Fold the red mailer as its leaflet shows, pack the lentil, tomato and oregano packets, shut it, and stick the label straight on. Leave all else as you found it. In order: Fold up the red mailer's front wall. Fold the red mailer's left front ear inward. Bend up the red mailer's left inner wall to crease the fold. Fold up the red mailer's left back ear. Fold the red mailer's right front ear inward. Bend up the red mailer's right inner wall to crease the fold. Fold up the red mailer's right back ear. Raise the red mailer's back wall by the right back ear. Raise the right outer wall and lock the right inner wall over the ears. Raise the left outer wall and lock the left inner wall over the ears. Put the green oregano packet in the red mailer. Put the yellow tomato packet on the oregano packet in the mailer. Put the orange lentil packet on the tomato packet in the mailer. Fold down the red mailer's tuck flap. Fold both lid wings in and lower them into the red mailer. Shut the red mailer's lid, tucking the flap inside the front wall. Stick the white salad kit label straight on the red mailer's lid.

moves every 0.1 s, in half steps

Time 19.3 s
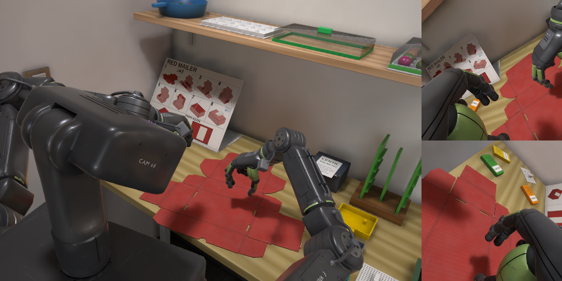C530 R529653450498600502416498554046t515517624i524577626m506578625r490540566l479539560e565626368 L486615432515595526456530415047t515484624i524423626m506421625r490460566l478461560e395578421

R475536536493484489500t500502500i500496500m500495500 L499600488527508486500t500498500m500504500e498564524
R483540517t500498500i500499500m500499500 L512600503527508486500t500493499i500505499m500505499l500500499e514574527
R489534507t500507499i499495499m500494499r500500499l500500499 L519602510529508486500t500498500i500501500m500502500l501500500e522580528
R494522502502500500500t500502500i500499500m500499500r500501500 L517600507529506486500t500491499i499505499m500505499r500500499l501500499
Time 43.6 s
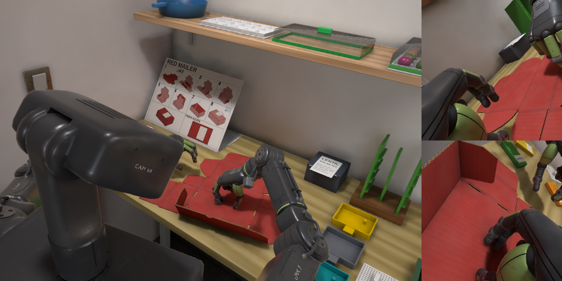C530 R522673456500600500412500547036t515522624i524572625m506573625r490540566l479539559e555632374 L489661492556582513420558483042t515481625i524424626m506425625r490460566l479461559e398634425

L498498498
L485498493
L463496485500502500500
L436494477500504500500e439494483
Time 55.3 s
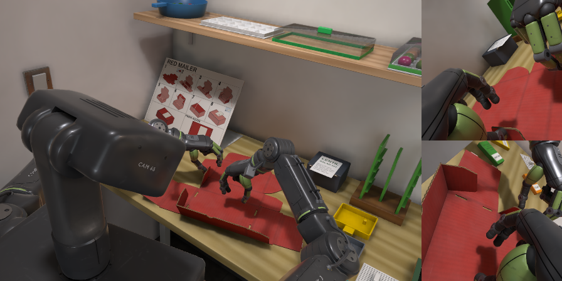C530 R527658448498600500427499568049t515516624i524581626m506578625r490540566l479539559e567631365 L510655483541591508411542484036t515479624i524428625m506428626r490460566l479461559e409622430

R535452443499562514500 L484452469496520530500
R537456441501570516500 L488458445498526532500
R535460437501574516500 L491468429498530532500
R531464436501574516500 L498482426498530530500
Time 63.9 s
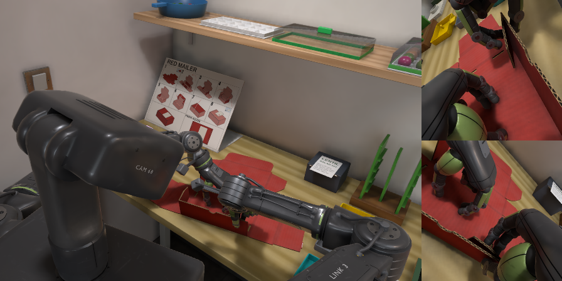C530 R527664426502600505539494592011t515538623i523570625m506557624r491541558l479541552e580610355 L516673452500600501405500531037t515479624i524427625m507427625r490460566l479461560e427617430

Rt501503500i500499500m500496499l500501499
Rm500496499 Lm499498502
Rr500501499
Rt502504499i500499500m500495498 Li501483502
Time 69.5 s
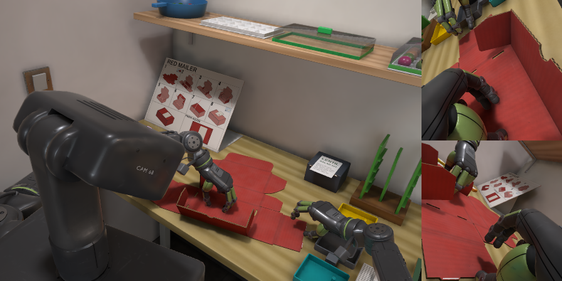C530 R575670432465582546451442565042t515519625i524576625m506576625r490540566l479539560e589637324 L516673452500600501405500530036t515479624i524428625m506428625r490460566l479461560e427617430

R490502505 Lm500496502
hold
Rt502501499 Lm500496501
hold
Rt503501499 Li501485501
R496502504t503502500 Lm500495501
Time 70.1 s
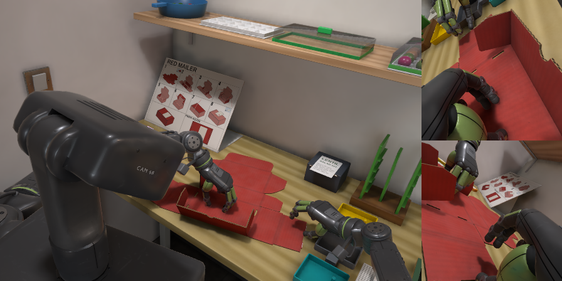C530 R574670432466582546451443566044t513517624i524576625m506576625r490540566l479539560e589636324 L516673452500600501405500530036t515479624i524428625m506428625r490460566l479461560e427617430

R492502505
R488500505t504503500 Li501485502
R485496507t504504500
R483488509t506506500
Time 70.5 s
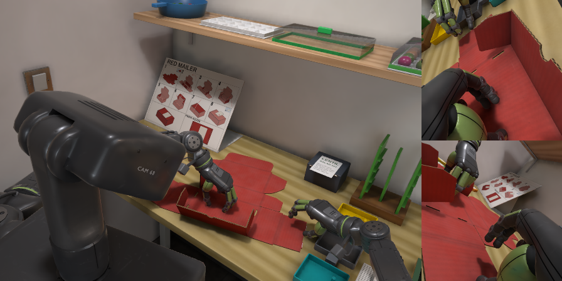C530 R573669433466582545450443566048t512513624i524576625m506576625r490540566l479539560e589636324 L516673452500600500405500530037t515479624i524428625m506426625r490460566l479461560e427617430

R483478507 Lm500497502
R483470507t508511500
R481468507t509513500
R479468508t510515500 Lm500498501
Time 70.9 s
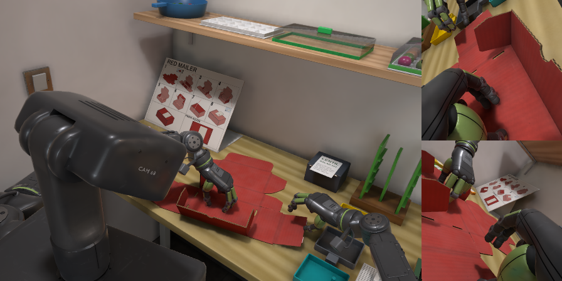C530 R572663433467582546450443566050t511511624i524576625m506576625r490540566l479539560e590634324 L516672452500600501405500530037t515479624i524429626m506426626r490460566l479461560e427617430

R475470510t510517499 Li501483501
R473472512t511518499
R473480510t511518498
R477486510t512519498
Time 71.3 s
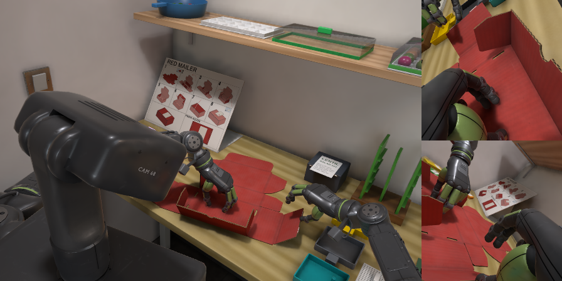C530 R569657434467583546450444566042t514519624i524576625m506576625r490540566l479539560e591631324 L516673452500600501405500530037t515479624i524428626m506426626r490460566l479461560e427617430

R487498507t511516498 Li501483501m500499501
R502506502
R516504497t505502500 Lm500500501
R522496502t502497501e502492502 Lm500501501
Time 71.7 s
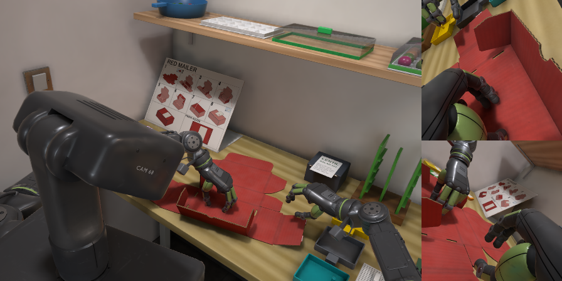C530 R570657434465582545450443565030t523531623i524576625m506576625r490540566l479539560e591631324 L516673452500600501405500530038t515479624i524427626m506425626r490460566l479461560e427617430

R516490523502504500500t494490501
R504492546500508500500t492488501 Lm500502501
R493506566500508500500
R486514575500508500500 Li501483500
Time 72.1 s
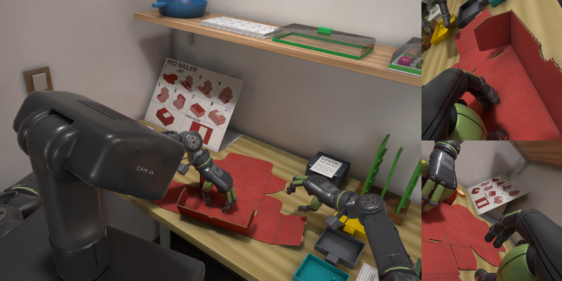C530 R571657444467582547454443567041t516520624i524576625m506576625r490540566l479539560e589631332 L516673452500600501405500530037t515479624i524428626m506426626r490460566l479461560e427617430

R480522577500508500500 Lm500503500
R480524571
R484520553500504500500
R489512535 Lt500498500i500492501
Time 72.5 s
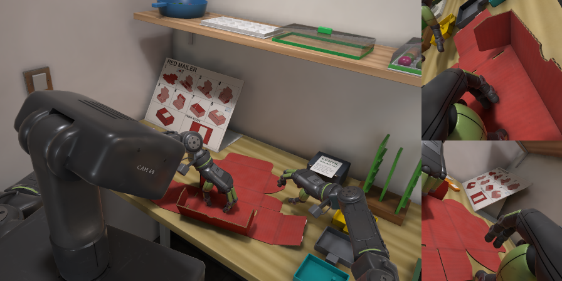C530 R567661458469582548456443569042t516519624i524576625m506576625r490540566l479539560e582633345 L516673452500600501405500531038t515479624i524426625m506426625r490460566l479461560e427617430

R495506518 Lt501488498i499503500m500506499r500500498l500500498
Lt502479495i499509499m500510497r500500497l501500497
Lt502474493i499512498m499512496
Lt501485496m499507498r500500497l501499497
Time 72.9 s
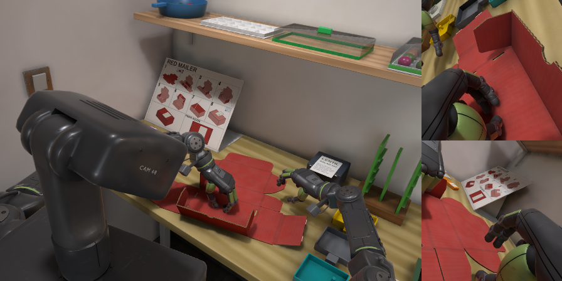C530 R567662459469582548457443569042t516519624i524576625m506576625r490540566l479539560e581634347 L518673451500600500405500531009t517458619i523432623m506437622r490460563l479461557e428617429

Lt499517504i501496502m500492503r500500502l500500502
Li501493503l500500502
R492496499 Li501492504r500500502
R492496499 Lt499511502i500493503m501494502r500500502l500500502
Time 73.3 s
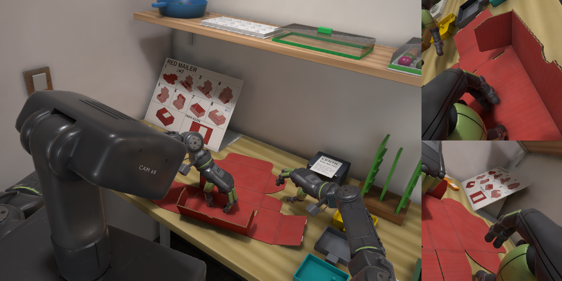C530 R566661459469582548456443569042t516519624i524576625m506576625r490540566l479539560e581634347 L517673452500600500405500530032t515476624i524428625m506429625r490460565l479461558e427617429

R494498502 Lt499508502m500495502
Lt500503501i500495502
Lt500501500
hold
Lt500501500
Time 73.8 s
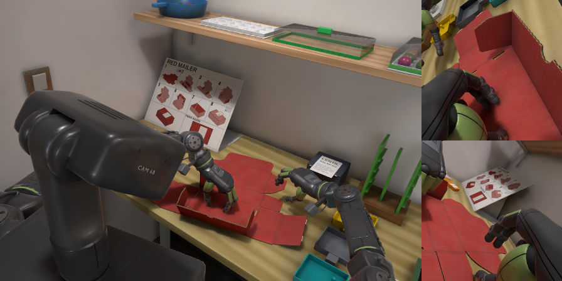C530 R566661459469582548456443569042t516519624i524576625m506576625r490540566l479539560e581634347 L516673452500600500405500530036t515479624i524428625m506428625r490460566l479461560e427617429

R498502500 Lm501496501
R500510500500502498500 Lt500499500
R504520502
R502532502e494510504
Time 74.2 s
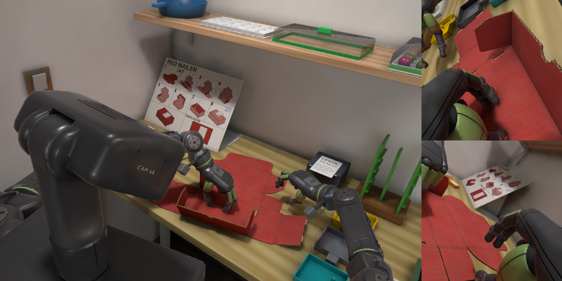C530 R566664459470582549457443570042t516519624i524576625m506576625r490540566l479539560e581635347 L516673452500600500405500530036t515479624i524428625m507427625r490460566l479461560e427617430

R498534502e494512504 Li500494502
R496530502e492516501
R492522503e492512503
R487514507e494506506 Lm500498501
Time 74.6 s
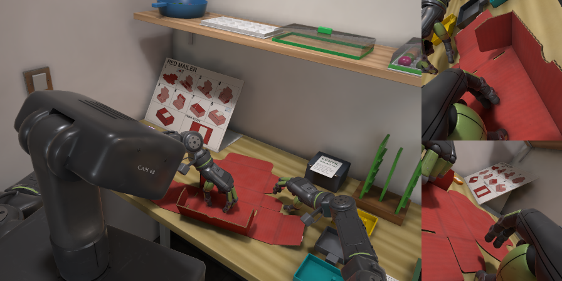C530 R565670459470582549457443570042t516519624i524576625m506576625r490540566l479539560e579637348 L516672452500600500405500530037t515479624i524428626m507426626r490460566l479461560e427617429

R485506509e496502506 Li501493501
R483502507
R485502507 Lm500499501
R488502505t500498501
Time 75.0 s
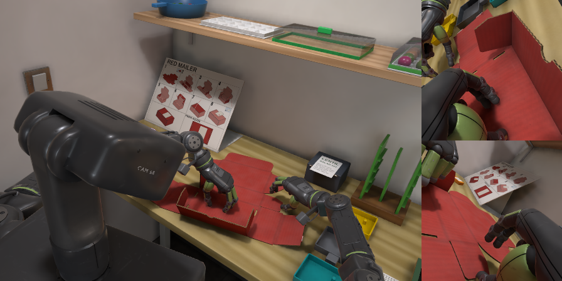C530 R563670460470582549457443570043t514518624i524576625m506576625r490540566l479539560e579637349 L517673452500600500405500530036t515479624i524429626m507426625r490460566l479461560e427617430

R488502505t501499501 Lm499500501
Li501492501
hold
Rt504502500
Li501491501
R494504504t504503500 Lm499500501
R492500505t505503500
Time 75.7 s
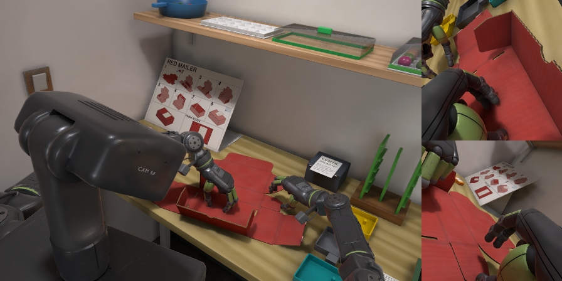C530 R563670461471582548456443570044t513517624i524576625m506576625r490540566l479539560e579637349 L517673452500600501405500530036t515479624i523429625m506427625r490460566l479461560e427617430

R490490505 Li501491501
R488480505t505504500 Li501490501
R488470505t506506500
R486468505t507508500 Li502490502
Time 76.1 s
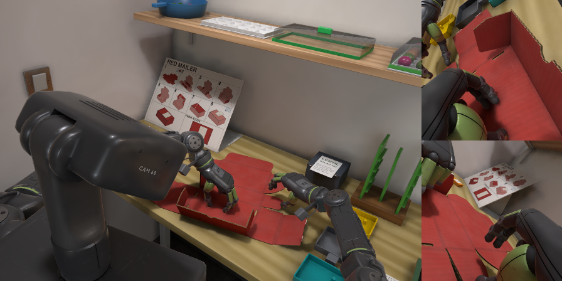C530 R562667461471582548456443570047t512514625i524576625m506576625r490540566l479539560e579636349 L517673452500600501405500531036t515479624i523428625m506427625r490460566l479461560e427617430

R481468507t507509500 Lt500501500m500501501
R477470508t508510499 Li502490502
R475474508t508511499
R473478510 Li502489501
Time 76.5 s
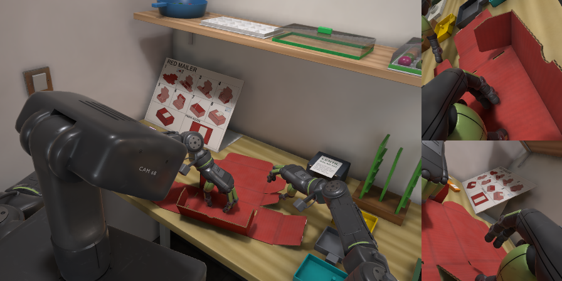C530 R560660462471582549456443570045t514516624i524576625m506576625r490540566l479539560e580632349 L517673452500600501405500530036t515479624i524429625m506427625r490460566l479461560e427617430

R479488508t508510499 Lm499501501
R490498505
R504508498t505504500 Li501489502m499502501
R523514490t501501500e505506490
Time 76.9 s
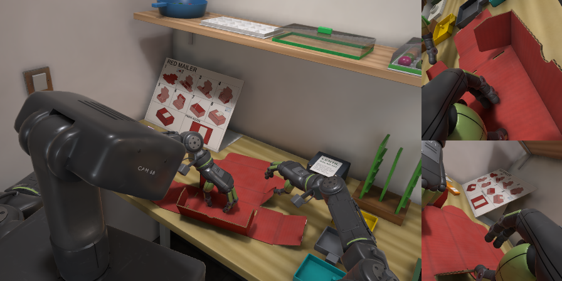C530 R558658463470582548456443570036t520525624i524576625m506576625r490540566l479539560e580632349 L516673452500600501405500530036t515478624i524428625m506426625r490460566l479461560e427617429

R531524486t500499501e503512486
R531530488t499497500e499518492
R521534494t497496500e494520496 Li502489502m500503501
R502536500t496495500e492516501
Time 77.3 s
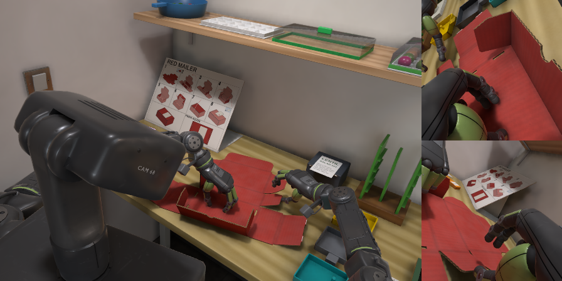C530 R564665460470582549457443570038t519523624i524576625m506576625r490540566l479539560e580635348 L516673452500600501405500531037t515479624i524428625m506426625r490460566l479461560e427617430

R485528507t496496500e492512505 Li502488502
R473512512e491508507
R467494513e495498508 Lm499503501
R469476514e501484508 Lt500499500i501488501
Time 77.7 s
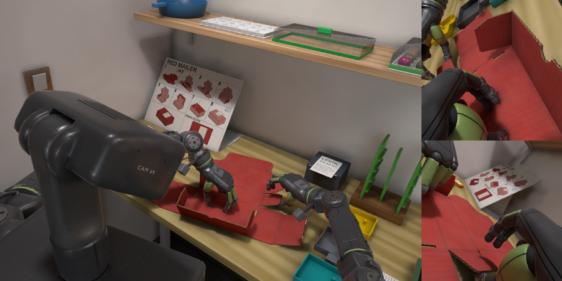C530 R560668462470582549457443570042t515519624i524576625m506576625r490540566l479539560e579636349 L516672452501600501405500531037t515479624i524428626m507427626r490460566l479461560e427617430

R469466514
R469466514 Li501487501
R463472515 Lm499504500
R458480519 Li501487501
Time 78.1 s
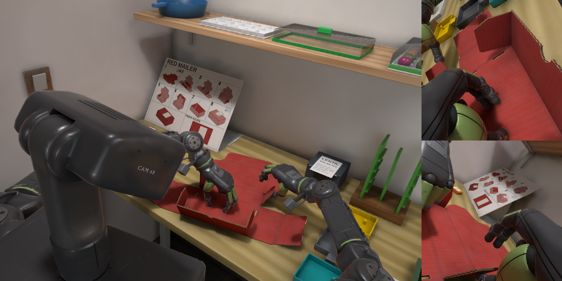C530 R553661465470582549456443570044t515517624i524576625m506576625r490540566l479539560e579633351 L517673452501600501405500531036t515479624i524429626m506427626r490460566l479461560e427617430

R456490519
R456498519 Li501487501m500503500
R456508519 Li501487501
R459518517t501503500
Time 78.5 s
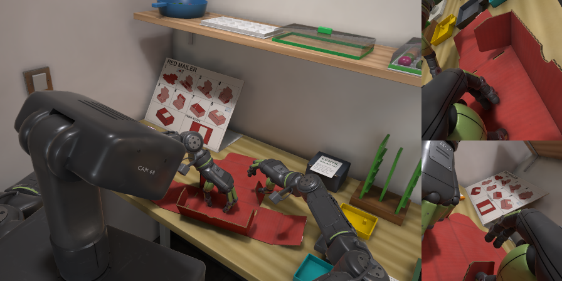C530 R544661469470582549456443570044t514517624i524576625m506576625r490540566l479539560e576632355 L516673452500600501405500531036t515479624i524428625m506427625r490460566l479461560e427617430

R467526515 Lt500501500
R473530512 Li501487501
R481528509
R488526505t501501501e490512505
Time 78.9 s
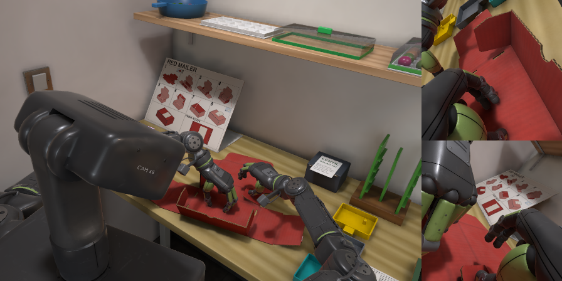C530 R538667471470582548456443570041t515520624i524576625m506576625r490540566l479539560e572636358 L516673452500600501405500531036t515478624i524428625m506427625r490460566l479461560e427617430

R492518503e494506504 Li501487501
R496510502t500499501e496504502
R496510502e496506502
Rt500496500e496506502 Lt499501501m501503501
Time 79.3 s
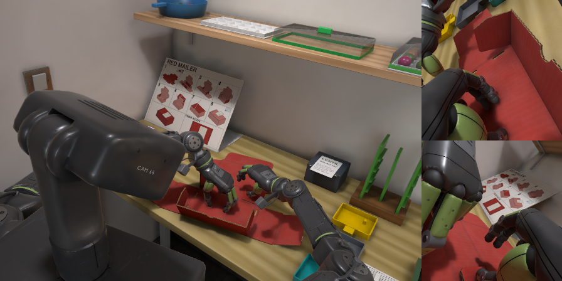C530 R537668471470582549457443570039t515522625i524576625m506576625r490540566l479539560e572636359 L516673452500600501405500531036t515478624i524428625m506427625r490460566l479461560e427617429

Li501486502
Rt501495500
Lt499502500
R500506502t501503500i500496500m500495500
R504498500 Li501488501m500503500
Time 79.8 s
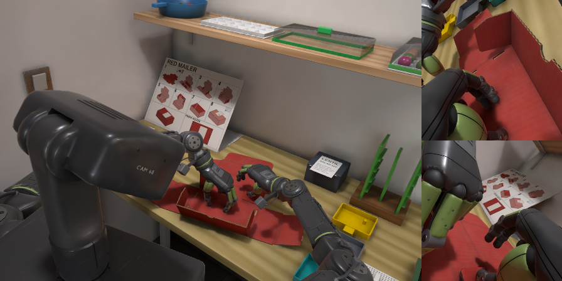C530 R537668472470582549456443570039t515521624i524575625m506575625r490540566l479539560e571636359 L516673452500600501405500530037t515479625i524427625m507427626r490460566l479461560e427617429

R510484497t500503500i500496500
R519466493500500500500t500503500i500496500m500495500
R525462490494500498500t500503500i500496500m500495500
R531468488489500491500
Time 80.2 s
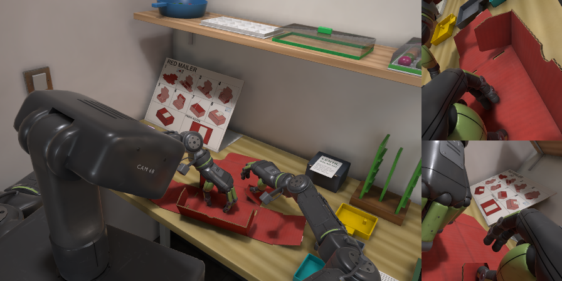C530 R541663470471583547456445571028t515525624i524569625m506568625r490540566l479539560e574632357 L516673452500600501405500530037t515480625i524427625m507428625r490460566l479461560e427617430

R531476490485496487500t500503500i500496500m500495500
R527488492483492483500t500503500m500495500e503452508 Li500489502
R519496493485490481500t500503500i500496500
R510502495488486479500t500503500i500496500m500495500
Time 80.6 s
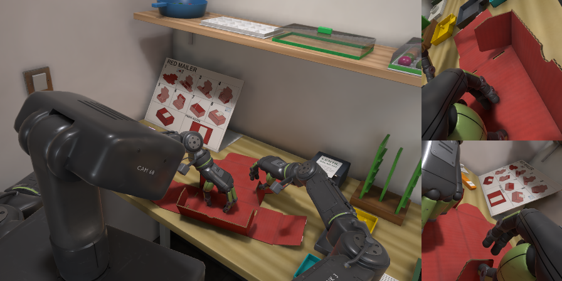C530 R547660468479591536447458574020t515529624i524565625m506562625r490540566l479539560e575623359 L516673452500600501405500530037t515480625i524427626m507429625r490460566l479461560e427617430

R506506494488484477500t500503500m500495500 Lt500499500i500489501m500501500
R504508496488482477500t500503500i500496500 Li500490501m500498500
R506506496488484477500t500504500i500496500m500495500
R504506494488484477500t500504500m500495500 Li500491501m500497500
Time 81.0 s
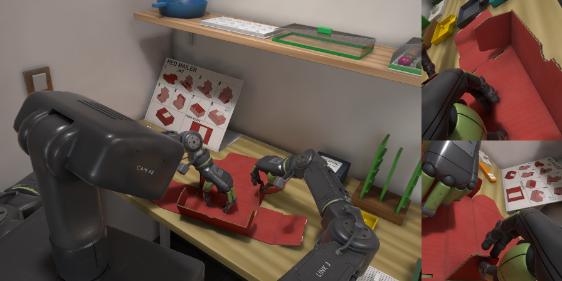C530 R548662466491596526432475569012t515532624i524561625m506557625r490540566l479539560e571618364 L516673452500600500405500530037t515479625i524426626m507429625r490460566l479461560e427617430

R504506494488482477500t500504500i499496500m500495500
R506508494488482477500t500498500i499496500m500500499 Lt501499500i500492501m500498500
R506510496490484479500i500496500
R504508496491488483500i500496500m500501500 Li500493501
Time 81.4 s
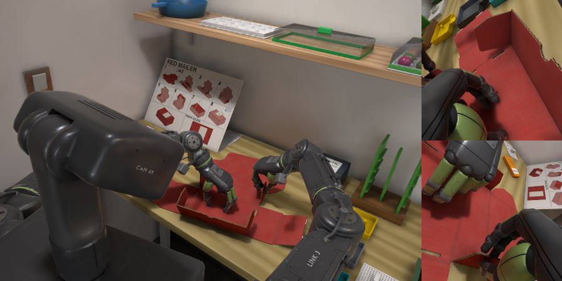C530 R550664465505598517421493561008t515533624i523556625m506555625r490540566l479539560e566615370 L516673452500600500405500530038t515479625i524425626m507427625r490460566l479461560e427617430

R502504498493492487500t500499500i500496500
Ri500496500m500501500 Li500494501m499499500
R500500500500498498500t501508498i499498499m500497498r500500499
Rt502522493i498492496m500490495r500500497l500500498 Lt501499499
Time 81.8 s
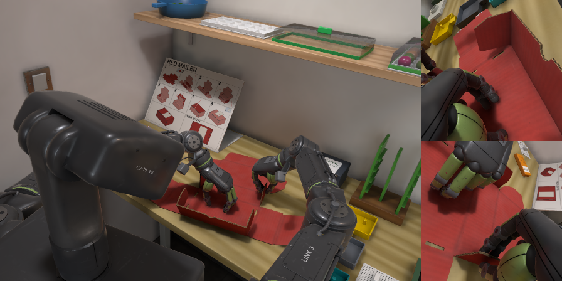C530 R550665464510598515418500558006t515533624i524552625m506555625r490540566l479539560e564614372 L516673452500600500405500530038t515479625i524426625m506427625r490460566l479461560e427617429

R502500498500500500500t500504500i500499500m500496500r499500500l501500500 Li500495501
Rt500502500i500499500m500499500
R500498500t502515494i498493497m499493496r500500499l500500499 Li500495502m501499501
Rt504529486i497487493m499487492r500500497l500500497 Lt500501501
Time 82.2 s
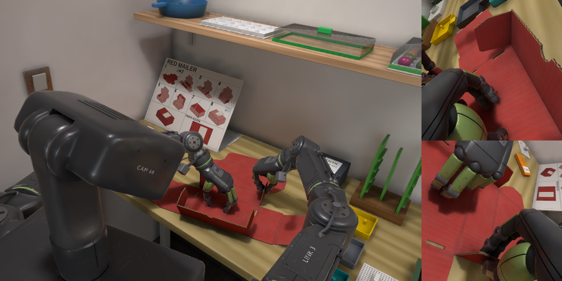C530 R551664464510598515418500558000t515537624i523550624m506553624r490540565l479539559e564614371 L516673452500600500405500530036t516478624i524427625m506428625r490460566l479461560e427617430

Rt504531484i497486493m499486491l501500497
Rt505531484i496486493m498485491r500500497l501501497
Rr500500497
Ri500484493l500500498
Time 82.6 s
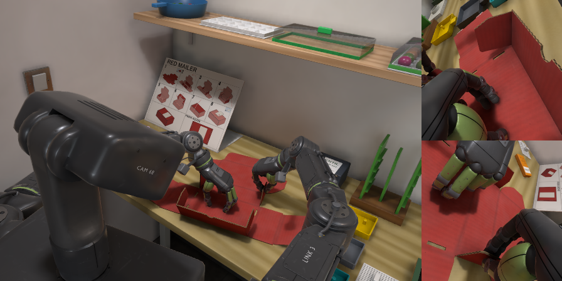C530 R550665464510598514418500557000t514539623i520550624m506553624r490540561l479540555e564614371 L516673452500600500405500530036t515479625i524427626m506427625r490460566l479461560e427617430

Rt506530485r500501497l500500498 Lt499500500i500495501
hold
R500496496502500498500r500501497l500501498
R497494492504500496500
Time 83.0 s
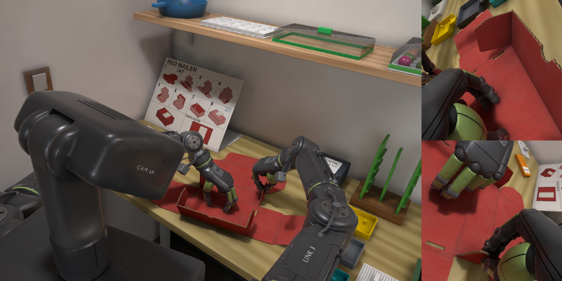C530 R550664464510598515418500557000t515539623i523549625m507553624r490541558l478540553e564614371 L516673452500600500405500530036t515479624i524427626m506427625r490460566l479461560e427617429

R493490483506500494500
R492488475508500495500m498485491r500501499l500501499e541482465 Lt499501500e506512498
R488488471508500495500
R486490469509502493500
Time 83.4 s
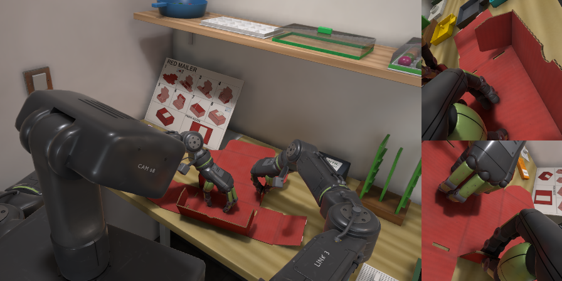C530 R549663461514597520418500557000t515539623i523549625m507553623r490542557l478541552e572611364 L516673452500600500405500530036t515479624i524427625m506427625r490460566l479461560e427617430

R485492467509500493500t506531484m498485492r500501499l500501499
R483494467508500495500 Li500495501
R483496467508500495500
R483500467508500495500
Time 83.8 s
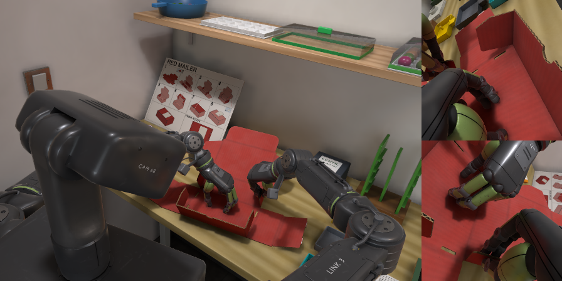C530 R547662455520594529418500558000t513538623i523549625m505552623r490543556l478542551e579609357 L517673451500600500405500531037t515479624i524427625m507427625r490460566l479461560e427617430

R483506467506500494500m500486493 Li499496501
R483510467506500494500
R482514469504500496500 Lm499499501
R482516471504500496500
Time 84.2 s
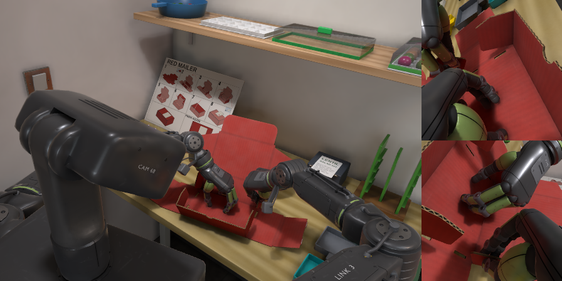C530 R544664449524590535418499557000t513538623i523549625m506552623r490543556l478542551e583608351 L517673451500600500405500531037t515479624i524427625m507427625r490460566l479461560e427617429

R486520473504500496500
R486524473502500496500t509531484i496484492e507494489 Li498496501
R488528477500500498500e505496492
R489528481498500498500e505504492
